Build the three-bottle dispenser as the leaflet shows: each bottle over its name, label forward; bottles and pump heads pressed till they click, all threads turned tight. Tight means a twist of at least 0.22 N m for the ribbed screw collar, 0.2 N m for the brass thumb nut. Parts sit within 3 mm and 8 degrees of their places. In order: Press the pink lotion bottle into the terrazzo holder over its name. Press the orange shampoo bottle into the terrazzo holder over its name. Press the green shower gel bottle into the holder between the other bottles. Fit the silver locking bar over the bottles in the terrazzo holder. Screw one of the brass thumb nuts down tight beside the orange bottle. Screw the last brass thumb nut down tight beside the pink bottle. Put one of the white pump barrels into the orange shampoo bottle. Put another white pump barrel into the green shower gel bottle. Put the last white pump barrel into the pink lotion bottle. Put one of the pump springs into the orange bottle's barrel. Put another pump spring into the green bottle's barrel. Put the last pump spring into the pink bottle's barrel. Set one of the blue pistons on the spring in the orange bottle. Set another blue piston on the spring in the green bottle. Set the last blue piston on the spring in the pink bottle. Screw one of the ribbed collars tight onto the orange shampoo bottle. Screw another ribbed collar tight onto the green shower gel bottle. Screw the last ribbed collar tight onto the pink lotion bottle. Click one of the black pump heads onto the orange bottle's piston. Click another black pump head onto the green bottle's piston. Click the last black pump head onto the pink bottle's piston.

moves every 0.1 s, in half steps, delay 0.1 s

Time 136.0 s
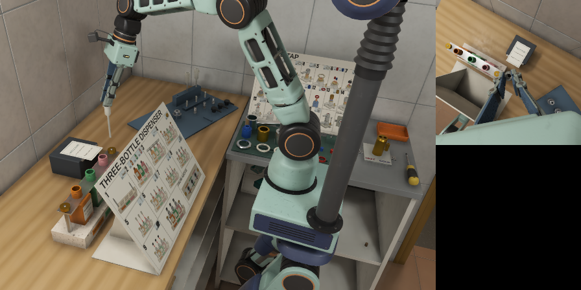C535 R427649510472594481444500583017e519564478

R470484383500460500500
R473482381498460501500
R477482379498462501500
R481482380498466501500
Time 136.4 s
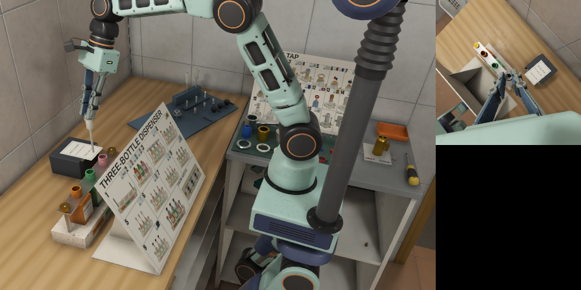C535 R421646488478594474424500565017e517565474

R488482379500468500500
R494482385500472500500
R498486394498478501500
R502496419498484501500
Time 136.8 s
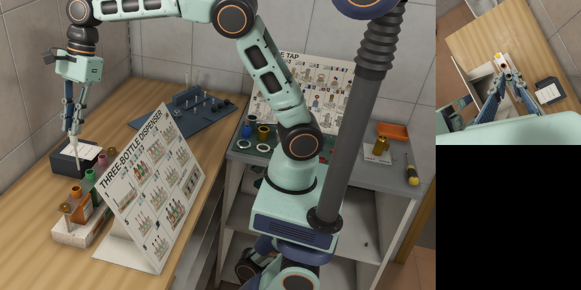C535 R419642462485594470411500546017e516565468

R502508445498490501500
R501530471
R501550493
R501560502
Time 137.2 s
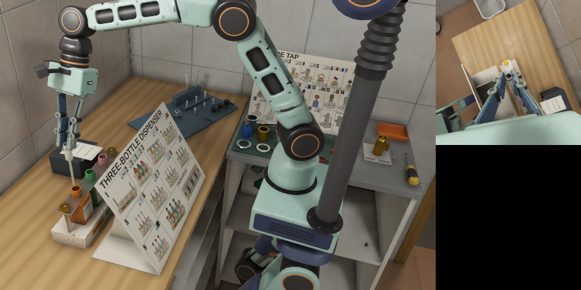C535 R419646451486594469409500541017e515566464

R501560502
R500558500
R500556500
R500546500
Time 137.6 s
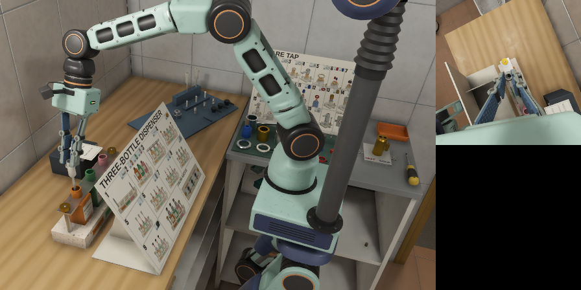C535 R419659452486594468409500541017e513567464

R500534500
R500520500
R500512500
hold
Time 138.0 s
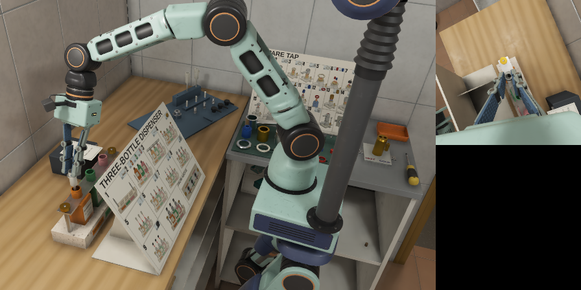C535 R419666452486594469409500541017e511569464

hold
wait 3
R503502501501500497500
R505504502
R503508501
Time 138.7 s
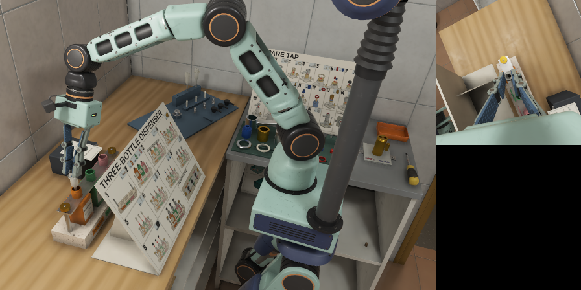C535 R420666452487594469409501541017e510569464

R500510500
R500512500
R500510500
R500506500
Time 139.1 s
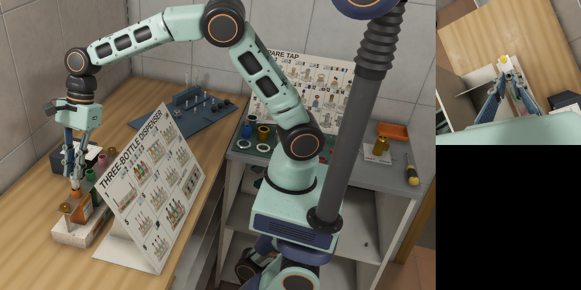C535 R420669452487594469409501541017e510569464

hold
hold
hold
R500508500
R500516500
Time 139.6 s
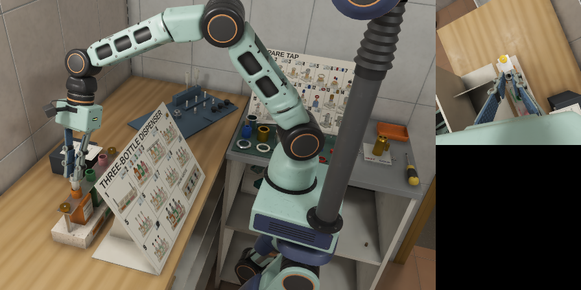C535 R420669452487594469409501541017e510570464

R500526500e490508491
R500530500e488508492
R499528498
R501520502500500500512
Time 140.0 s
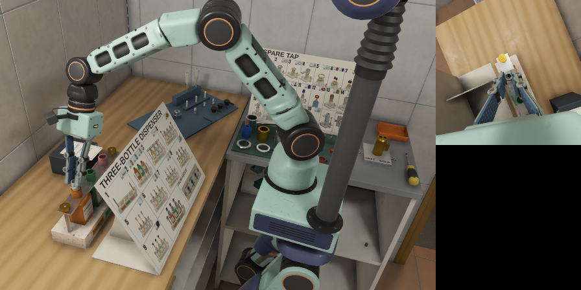C535 R420676452487594469409501541017e507571463

R501510502
R500502500
hold
hold
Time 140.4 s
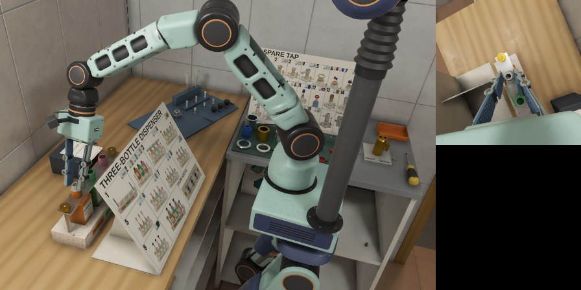C535 R420677452488594469409501541029e507572463

hold
R500488504
R501478513500502500500
R502480536500508500500
R505486563500514500500
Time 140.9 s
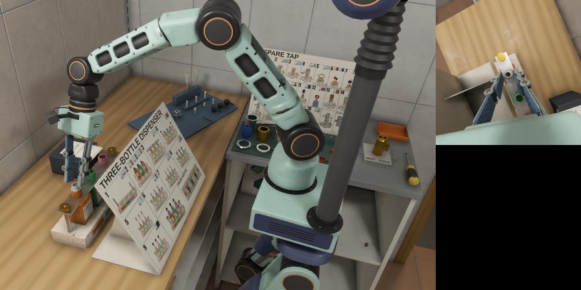C535 R420674455487594469410501543029e508570464

R507494593500520500500
R511498613498526501500
R515498622498530501500
R519498620499530503500
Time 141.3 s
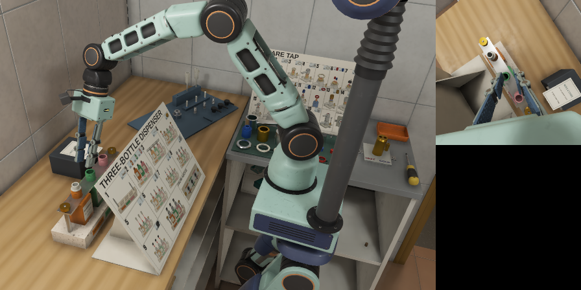C535 R422673475482594471418501557029e510569470

R521500621501532502500
R525498620500532500500
R527498619500534500500
R531498619501536502500
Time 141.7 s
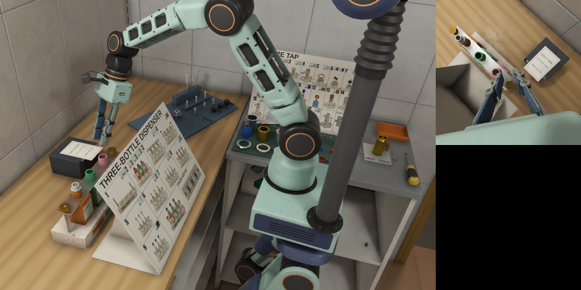C535 R427672501474594476434501575029e513568477

R534498620501538502500
R538498619499538503500
R539500616499538503500
R539500618501540502500
